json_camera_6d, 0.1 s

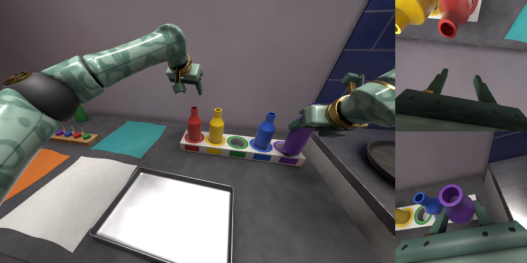R 332 -14 414, 10 19 98, 99 9 -12, 55. L -23 -167 534, 22 30 93, -93 -21 29, 60. Base. Camera 1237, 0 -82 -57
{"right": {"position": [0.332, -0.014, 0.414], "rotation": [0.106, -0.978, 0.177, 0.989, 0.086, -0.120], "gripper": 0.055}, "left": {"position": [-0.023, -0.167, 0.534], "rotation": [-0.279, 0.932, -0.233, -0.934, -0.207, 0.290], "gripper": 0.060}, "base": [0.000, 0.000, 0.000]}

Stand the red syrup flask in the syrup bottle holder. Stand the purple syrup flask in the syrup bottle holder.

{"right": {"position": [0.338, -0.027, 0.433], "rotation": [0.112, -0.978, 0.177, 0.988, 0.090, -0.126], "gripper": 0.045}, "left": {"position": [-0.023, -0.167, 0.533], "rotation": [-0.279, 0.932, -0.233, -0.934, -0.207, 0.291], "gripper": 0.060}, "base": [0.000, 0.000, 0.000]}
